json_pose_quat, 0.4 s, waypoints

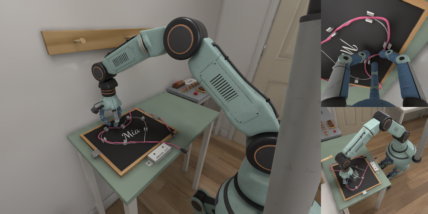R 540 141 833, -3 0 -100, 97 -23 -3, 27, tips 0 -21 147, 19 11 147, -18 11 146. Base. Camera -10 448 1271, 56 -66 -50, -75 -66 3
{"arm": {"position": [0.540, 0.141, 0.833], "rotation": [0.007, -0.783, -0.621, 0.012], "gripper": 0.027, "thumb": [0.000, -0.021, 0.147], "index": [0.019, 0.011, 0.147], "middle": [-0.018, 0.011, 0.146]}, "base": [0.000, 0.000, 0.000]}

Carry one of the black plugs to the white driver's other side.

{"arm": {"position": [0.559, 0.093, 0.835], "rotation": [0.014, -0.533, -0.846, 0.007], "index": [0.019, 0.012, 0.147], "middle": [-0.018, 0.011, 0.148]}}
